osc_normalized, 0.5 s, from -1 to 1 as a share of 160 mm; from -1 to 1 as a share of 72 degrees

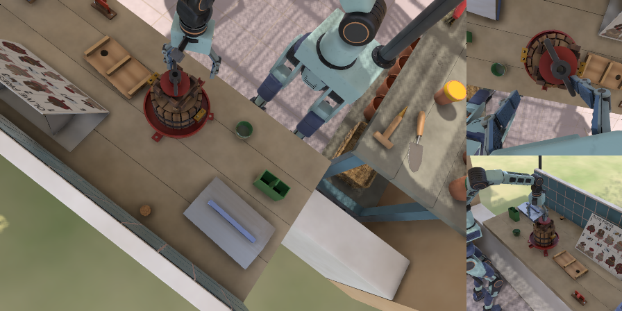R 460 -268 279, 2 1 -100, 55 -84 0, 112. Base. Camera 793 37 1019, -29 -6 -96, -66 73 16

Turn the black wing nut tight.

[0.084, 0.426, -0.007, 0.004, 0.000, -0.005, -0.63, 0.000, 0.000, 0.000]
